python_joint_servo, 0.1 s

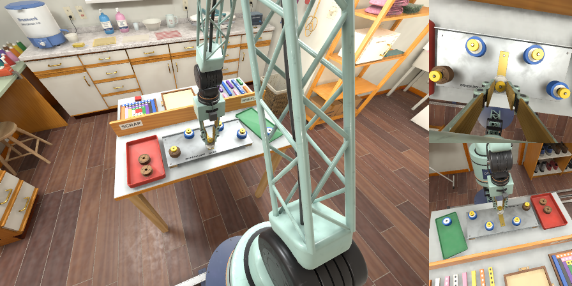R joints -2 31 130 0 19 2, 600 15 74, 0 0 -100, 0 -100 0, 36. Torso joints 143. Camera 53 184 707, 61 -22 -76, -33 -94 0
arm.servo_j([-0.026, 0.543, 2.266, -0.001, 0.333, 0.030])
arm.gripper.move(0.036)
torso.move(0.143)

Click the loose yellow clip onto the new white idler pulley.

arm.servo_j([-0.026, 0.542, 2.264, -0.002, 0.336, 0.031])
arm.gripper.move(0.041)
